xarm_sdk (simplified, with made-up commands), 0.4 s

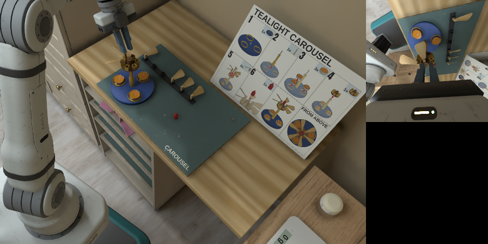R 527 104 189, -13 -41 -91, 96 -30 0, 11. Camera 3 -403 938, 46 25 -85, 56 -83 7
arm.set_servo_cartesian([527.2, 104.1, 189.5, 180.0, 25.2, 72.8])
arm.set_gripper_position(84)

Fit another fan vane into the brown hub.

arm.set_servo_cartesian([575.5, 111.4, 163.0, 180.1, 26.7, 36.6])
